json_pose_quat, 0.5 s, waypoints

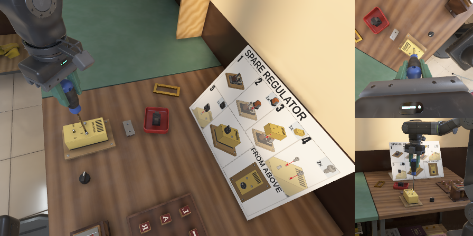R 298 -377 974, 0 0 -100, -74 68 0, 32. Camera -70 -470 1363, 52 -27 -81, -30 -95 12
{"arm": {"position": [0.298, -0.377, 0.974], "rotation": [0.000, 0.403, -0.915, 0.000], "gripper": 0.032}}

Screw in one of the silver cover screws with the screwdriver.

{"arm": {"position": [0.298, -0.377, 0.967], "rotation": [0.001, 0.244, -0.970, -0.001], "gripper": 0.022}}
